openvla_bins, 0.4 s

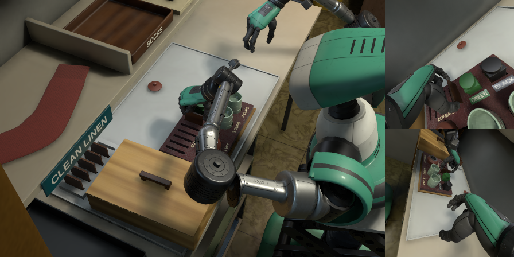R 224 -282 1445, -1 65 76, -83 41 -37, 62, tips 15 8 124, 24 85 125, 6 85 125, -10 40 66, -22 39 59. L 3 -48 1349, -2 66 75, 90 35 -28, 40, tips 15 -9 124, 15 -83 125, 6 -45 63, -10 -43 56, -22 -42 51. Base. Camera 1866, 0 -65 -76

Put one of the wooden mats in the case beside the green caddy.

128 128 128 128 128 128 164 128 128 128 128 128 128 128 128 128 128 128 128 128 128 128 128 124 122 128 128 128 130 128 133 128 128 122 128 128 129 131 128 129 129 127 128 129 128 128 128
